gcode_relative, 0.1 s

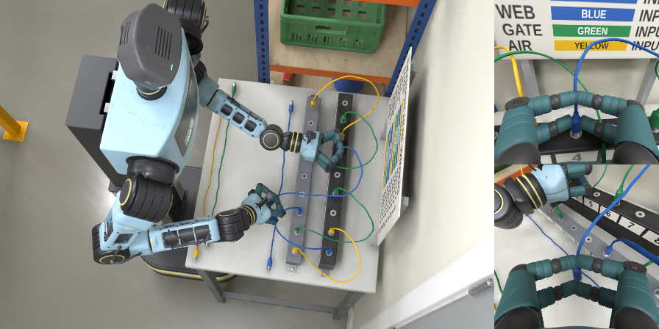R 334 -84 110, 45 58 -68, 72 -69 -12, 0, tips 19 -5 108, 19 6 109, -19 4 104, -19 -5 106. L 523 76 125, 100 -8 -5, -8 -100 -1, 0, tips 19 4 107, 19 -5 106, -19 -12 108, -19 10 107. Base. Camera 406 -585 1849, -9 32 -94, 99 14 -4

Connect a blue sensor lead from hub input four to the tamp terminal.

T1 G91 G1 X-6.4 Y-2.1 Z-5.2 A-2.8 B2.5 C1.1 S0.0
